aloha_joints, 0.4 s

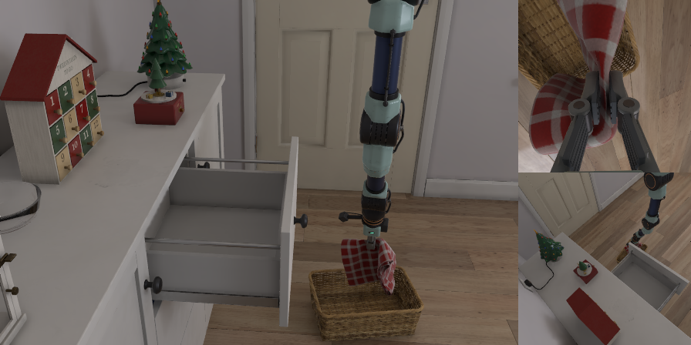R joints 101 -3 34 -1 -9 -90, -42 -224 326, -7 -37 -93, -15 -92 37, 7. Torso joints 215. Base. Camera 174 1260 1329, 9 -89 -45, -100 -10 0
[1.756, -0.057, 0.598, -0.011, -0.161, -1.579, 0.07, 0.215, 0.000, 0.000, 0.000]

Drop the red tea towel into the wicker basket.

[1.755, -0.079, 0.647, -0.012, -0.186, -1.575, 0.05, 0.172, 0.000, 0.000, 0.000]
